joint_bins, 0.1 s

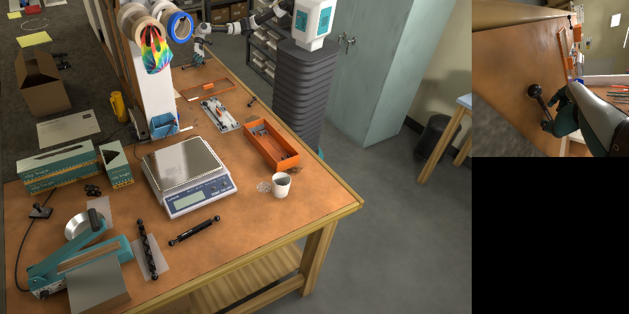R joints 27 46 66 85 -73 -116, 540 -487 17, 61 -9 -79, 14 99 0, 17, tips 15 24 124, 15 69 125, 6 44 75, -9 40 66, -21 39 60. Torso joints 452. Base. Camera 1577 1318 1120, -44 -57 -69, -79 61 0

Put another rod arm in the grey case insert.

128 128 128 128 128 128 42 128 130 128 128 126 128 128 128 128 128 128 128 128 128 128 128 128 128 128
